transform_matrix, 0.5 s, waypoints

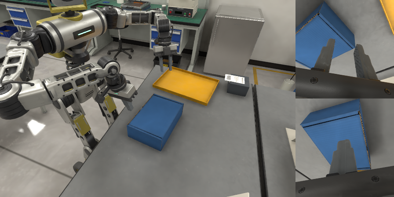R 429 -97 198, 17 25 -95, -98 -1 -18, 0. L 414 226 218, 24 -17 -95, 70 71 5, 34. Base. Camera 798 -519 702, -43 64 -64, 83 56 1
right matrix: 0.057 -0.983 0.172 0.429 -0.969 -0.014 0.245 -0.097 -0.239 -0.180 -0.954 0.198; gripper: 0.000
left matrix: -0.667 0.704 0.243 0.414 0.685 0.708 -0.171 0.226 -0.293 0.053 -0.955 0.218; gripper: 0.034
base: 0.000 0.000 0.000

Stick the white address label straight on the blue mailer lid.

right matrix: 0.056 -0.984 0.168 0.431 -0.969 -0.014 0.246 -0.099 -0.240 -0.176 -0.955 0.197
left matrix: -0.668 0.704 0.239 0.416 0.685 0.708 -0.170 0.226 -0.289 0.051 -0.956 0.217
base: 0.037 -0.001 -0.049
